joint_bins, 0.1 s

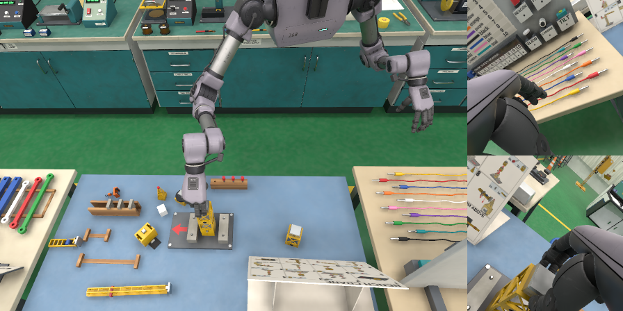R joints 14 39 91 28 -69 16, 542 -529 936, 0 -1 -100, 97 -25 1, 37, tips 15 21 125, 23 73 125, 5 73 126, -12 43 56, -28 40 51. L joints -11 28 138 19 -87 20, 396 329 968, 0 0 -100, -100 0 0, 96, tips 15 12 123, 26 -105 124, 5 -106 125, -16 -106 122, -40 -102 103. Torso joints 494. Base. Camera 1028 -508 1802, -61 12 -79, 24 97 -4

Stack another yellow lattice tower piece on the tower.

128 129 130 129 126 129 106 128 126 128 128 129 128 128 129 128 128 128 128 128 128 128 128 128 128 128 128 128 255 128 128 128 128 128 128 128 128 128 128 128 128 128 128 128 128 128 128 128
